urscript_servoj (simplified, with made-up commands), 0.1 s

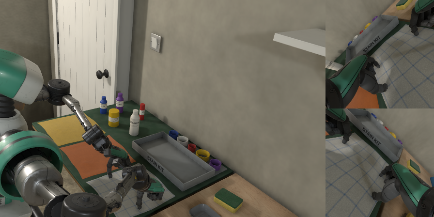R joints 23 101 -29 132 66 -41 43, 427 -302 15, -2 4 -100, 99 16 -1, 36, tips 15 13 125, 15 83 125, 6 44 74, -10 40 65, -22 39 59. L joints 96 13 -97 109 48 -82 93, 430 -109 15, -1 -4 -100, -99 17 0, 36, tips 15 -12 125, 15 -83 125, 6 -43 75, -10 -40 66, -21 -39 60. Torso joints 225. Base. Camera -171 -977 850, 61 66 -44, 77 -63 11
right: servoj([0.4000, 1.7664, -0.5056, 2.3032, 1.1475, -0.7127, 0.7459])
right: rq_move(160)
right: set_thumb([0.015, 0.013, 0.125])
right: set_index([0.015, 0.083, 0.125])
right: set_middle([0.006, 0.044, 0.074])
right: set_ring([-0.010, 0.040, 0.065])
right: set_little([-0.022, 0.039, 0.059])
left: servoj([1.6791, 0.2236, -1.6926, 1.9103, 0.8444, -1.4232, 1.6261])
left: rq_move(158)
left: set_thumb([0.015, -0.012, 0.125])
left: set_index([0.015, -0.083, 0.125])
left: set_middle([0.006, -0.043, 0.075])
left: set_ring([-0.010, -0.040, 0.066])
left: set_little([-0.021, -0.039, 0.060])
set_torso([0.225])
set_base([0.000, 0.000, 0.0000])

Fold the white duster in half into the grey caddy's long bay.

right: servoj([0.3954, 1.7606, -0.5086, 2.2992, 1.1442, -0.7128, 0.7434])
right: rq_move(209)
right: set_thumb([0.016, 0.024, 0.123])
right: set_index([0.017, 0.070, 0.124])
right: set_middle([0.007, 0.044, 0.071])
right: set_ring([-0.010, 0.040, 0.062])
right: set_little([-0.020, 0.039, 0.057])
left: servoj([1.6743, 0.2212, -1.7008, 1.9069, 0.8367, -1.4193, 1.6286])
left: rq_move(167)
left: set_thumb([0.015, -0.016, 0.125])
left: set_index([0.015, -0.078, 0.125])
left: set_middle([0.006, -0.044, 0.074])
left: set_ring([-0.010, -0.040, 0.065])
set_base([0.000, 0.000, -0.0001])
